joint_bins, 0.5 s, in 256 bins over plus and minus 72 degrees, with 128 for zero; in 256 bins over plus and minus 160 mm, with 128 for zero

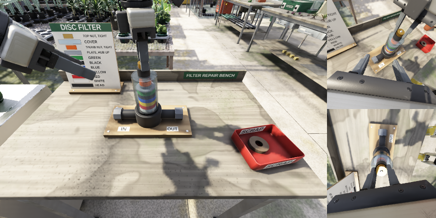R joints 125 -5 -111 59 131 -90 130, 468 53 234, 0 0 -100, -96 -29 0, 30. L joints 115 75 -89 128 103 -62 11, 412 188 247, 50 -50 -71, -70 -71 0, 65. Torso joints 364. Base. Head 0 43. Camera 123 0 392, 73 0 -69, 0 -100 0

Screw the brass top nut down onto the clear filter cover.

129 128 127 128 129 128 140 46 128 128 128 128 128 128 128 151 128 128 128 128 128 128
